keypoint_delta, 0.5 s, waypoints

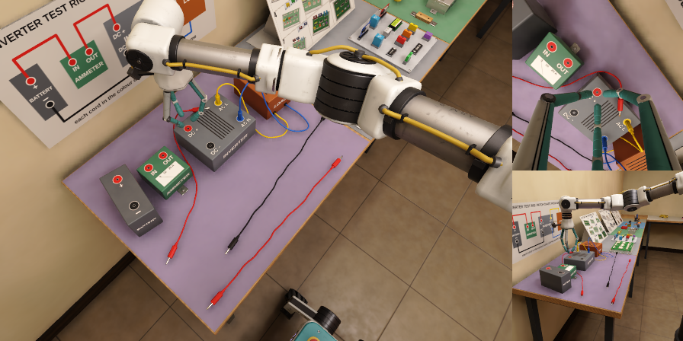R -167 705 524, 0 100 -1, 40 0 92, 25, tips 0 -19 199, 16 10 199, -17 9 199. Base. Camera 819, 3 88 47, 100 -3 0

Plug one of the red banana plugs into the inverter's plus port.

R521489520503499495493499508t500500500i500499500m500499500 B500500500
